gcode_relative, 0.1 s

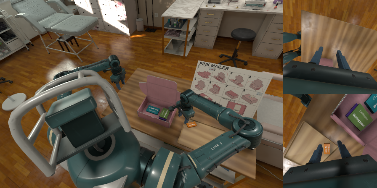R 455 -186 94, -1 0 -100, 61 79 0, 49. L 494 274 180, 1 1 -100, 100 0 1, 45. Base. Camera -62 -248 897, 56 37 -74, 45 -89 -10

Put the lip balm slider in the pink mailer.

T1 G91 G1 X9.4 Y-16.0 Z-1.3 A-0.1 B0.2 C-4.3 S47.2
